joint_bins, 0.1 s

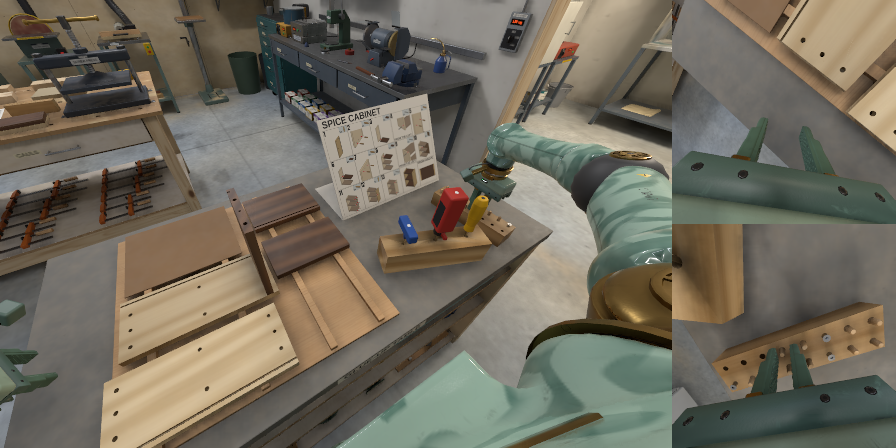R joints 68 69 -79 42 119 -87 -91, 406 -683 924, 0 -1 -100, 100 -3 0, 18. L joints 54 64 -63 111 79 -83 4, 487 328 952, 37 -2 -93, -85 -41 -33, 45. Torso joints 389. Base. Head -30 45. Camera 120 -41 1428, 61 -35 -71, -50 -87 0

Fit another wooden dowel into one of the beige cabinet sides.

128 128 128 128 128 128 128 41 128 128 128 128 128 128 128 104 128 128 128 128 128 128
